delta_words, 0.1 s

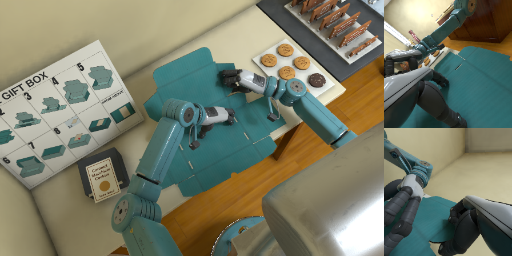R 37 798 510, -87 44 21, -43 -90 9, 5, tips 10 20 108, 20 35 72, 6 45 74. L 22 884 395, 1 100 2, -89 1 -46, 91, tips 15 6 124, 21 -99 126, 4 -101 125. Base. Camera 900, -6 91 41, 100 6 0

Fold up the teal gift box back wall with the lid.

R left 8 down 13 away 16 tipnear 2 cw 2 tipright 5 close 2t506501499i499501499m500499500 L left 1 down 14 near 2 tipnear 1 open 1t501497501i500500500m499493500 B500500500
